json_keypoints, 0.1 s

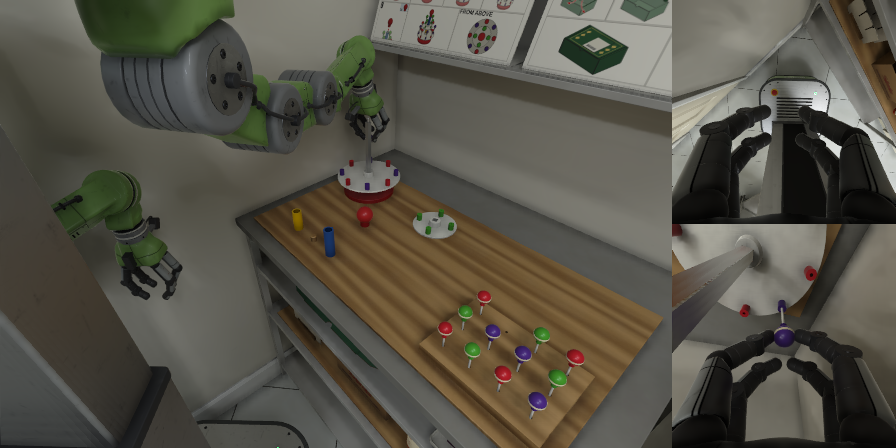R 747 -416 153, 30 -17 -94, 53 85 2, 19, tips 18 -17 147, 18 18 147, -18 10 144, -18 -11 144. L 242 70 25, 0 0 -100, 0 -100 0, 29, tips 18 23 147, 18 -22 146, -18 -22 146, -18 23 146. Base. Camera -320 -386 619, 80 7 -60, 5 -100 -6
{"right": {"points": [711.1, -395.5, 266.0, 736.9, -432.2, 153.0, 757.5, -399.2, 153.7], "thumb": [18.4, -16.6, 146.6], "index": [18.4, 18.3, 146.9], "middle": [-18.4, 10.4, 144.4], "ring": [-18.4, -10.6, 144.4]}, "left": {"points": [241.7, 69.5, 144.9, 241.6, 45.1, 24.8, 241.6, 94.3, 25.0], "thumb": [18.4, 22.8, 146.6], "index": [18.4, -22.5, 146.3], "middle": [-18.4, -22.5, 146.3], "ring": [-18.4, 22.5, 146.3]}, "base": [0.0, 0.0, 0.000]}

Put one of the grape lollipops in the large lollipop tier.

{"right": {"points": [705.6, -400.4, 260.4, 738.3, -428.1, 147.6, 751.1, -407.6, 148.9], "thumb": [18.4, -11.7, 145.1], "index": [18.4, 11.6, 144.5], "middle": [-18.4, 11.0, 144.4], "ring": [-18.4, -11.1, 144.4]}, "left": {"points": [241.5, 69.4, 144.9, 241.5, 45.0, 24.9, 241.6, 94.3, 25.0], "thumb": [18.4, 23.4, 146.9], "index": [18.4, -22.6, 147.0], "middle": [-18.4, -22.6, 147.0], "ring": [-18.4, 22.6, 147.0]}}
